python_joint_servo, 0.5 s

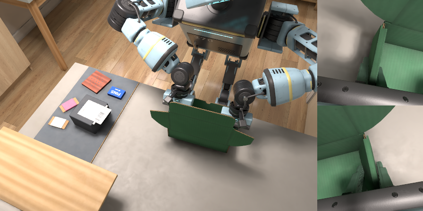R joints 152 13 -118 101 -93 61 -94, 566 -28 45, 42 2 -91, 4 -100 -1, 30. L joints 147 41 -117 115 77 -67 80, 552 194 23, 39 2 -92, 6 -100 0, 9. Torso joints 294. Base. Camera 1071 152 941, -51 -25 -83, -38 92 -5
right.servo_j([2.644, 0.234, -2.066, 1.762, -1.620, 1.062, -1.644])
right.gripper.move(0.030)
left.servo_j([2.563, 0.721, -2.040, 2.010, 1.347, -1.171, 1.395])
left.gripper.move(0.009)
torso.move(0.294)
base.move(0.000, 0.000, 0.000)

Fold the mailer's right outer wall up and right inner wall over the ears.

right.servo_j([2.648, 0.256, -2.070, 1.776, -1.626, 1.064, -1.655])
right.gripper.move(0.000)
left.servo_j([2.549, 0.722, -2.054, 2.024, 1.292, -1.155, 1.430])
left.gripper.move(0.001)
